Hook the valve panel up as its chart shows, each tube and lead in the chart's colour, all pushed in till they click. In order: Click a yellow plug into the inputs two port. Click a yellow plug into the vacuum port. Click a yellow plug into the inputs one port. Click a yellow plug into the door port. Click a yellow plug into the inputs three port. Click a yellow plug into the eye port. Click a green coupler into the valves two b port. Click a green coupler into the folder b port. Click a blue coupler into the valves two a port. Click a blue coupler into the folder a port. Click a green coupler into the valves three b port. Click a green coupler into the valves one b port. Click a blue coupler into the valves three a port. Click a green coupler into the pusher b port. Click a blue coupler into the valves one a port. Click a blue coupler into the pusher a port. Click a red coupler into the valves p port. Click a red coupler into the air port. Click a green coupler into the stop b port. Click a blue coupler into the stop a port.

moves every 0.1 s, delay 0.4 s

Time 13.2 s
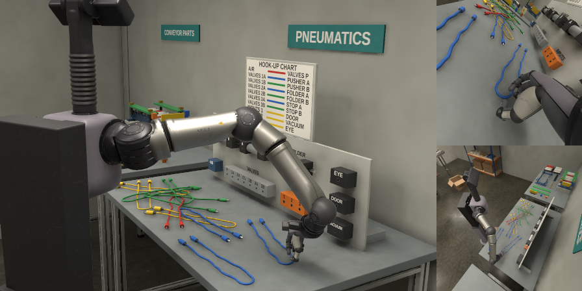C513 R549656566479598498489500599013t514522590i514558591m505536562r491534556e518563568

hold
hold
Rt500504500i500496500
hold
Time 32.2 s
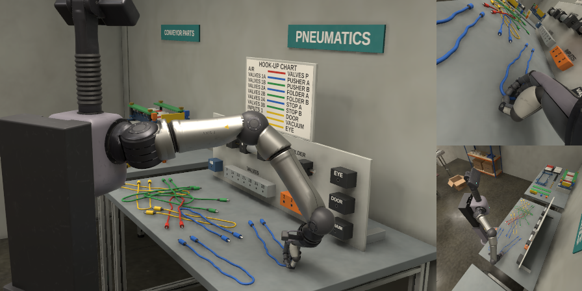C513 R549661565479598496483500599000t515530591i516543592m506537556r492534551e522565568

R498487498t503521486i505481484m500501498r500501498
R498487498t502517489i504484487r500501498
R498489498t501513493i503487491m500501498
R499492499m500501499r500501499
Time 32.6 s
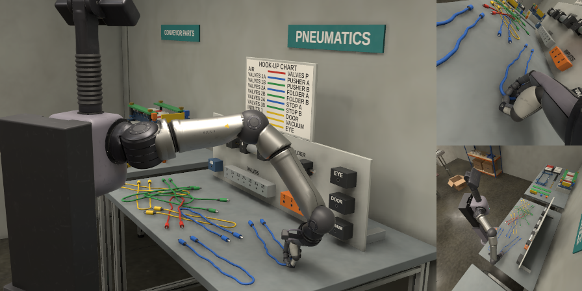C513 R548660565479598496483500599000t515530591i516543592m506537554r492535548e522563569

R499495500t501514492
hold
Rm500500501
hold
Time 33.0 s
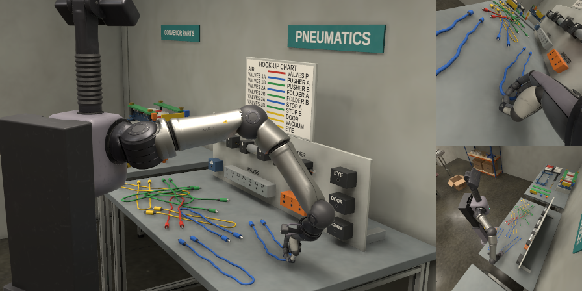C513 R548656564479598497483500599000t515530591i516544593m506538552r492536546e521560569

hold
R499496499
R498492499
R497484496
R495477493500499499500
R493471488
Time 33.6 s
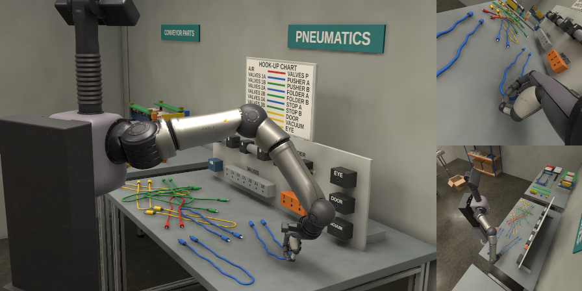C513 R548655564479598496483500599000t515530591i516544593m506538553r491536546e521560569

R492468485500499500500
R491466483
R490465482500499501500t502516490i504485488e492478498
R487463485500498500500t502519488i504483486
